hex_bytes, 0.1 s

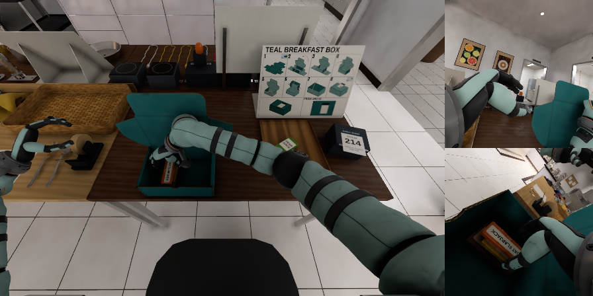R -194 514 282, 0 100 0, -100 0 0, 64, tips 12 1 105, 18 77 106, 4 78 105. L -411 333 278, 91 19 36, 20 56 -81, 37, tips 13 -14 104, 18 -64 105, 4 -64 105. Base. Head 0 47. Camera 1351, 0 82 57, 100 0 0

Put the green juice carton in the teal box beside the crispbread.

8067DA70280180E80F348800800800800800800800800800800800800800800800892800800800800800800800800800800800800800800
